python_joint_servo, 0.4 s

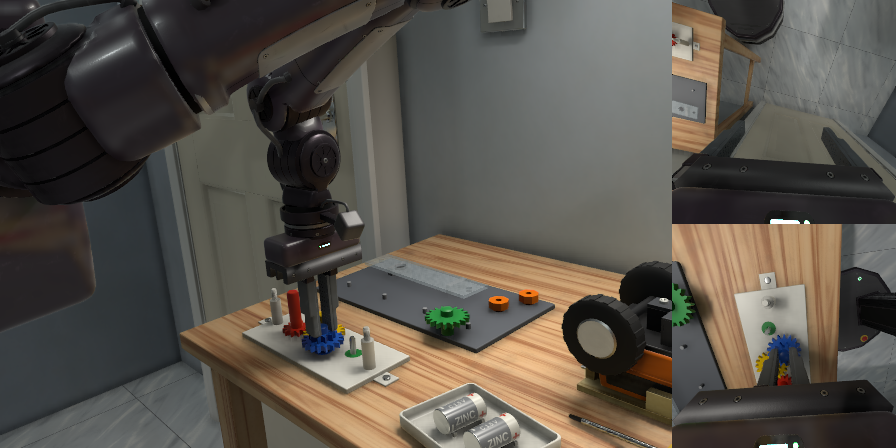R joints 116 37 -124 124 -64 8 94, 383 -143 39, 0 0 -100, -98 21 0, 14. L joints 142 25 -146 71 -84 52 115, 555 307 292, 0 0 -100, 0 100 0, 110. Torso joints 630. Base. Camera -135 -656 373, 71 65 -28, 65 -75 -9
right.servo_j([2.031, 0.644, -2.166, 2.163, -1.117, 0.138, 1.648])
right.gripper.move(0.014)
left.servo_j([2.486, 0.429, -2.548, 1.234, -1.463, 0.903, 2.005])
left.gripper.move(0.110)
torso.move(0.630)
base.move(0.000, 0.000, 0.000)

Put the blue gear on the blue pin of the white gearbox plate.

right.servo_j([2.033, 0.644, -2.165, 2.165, -1.119, 0.139, 1.650])
right.gripper.move(0.037)
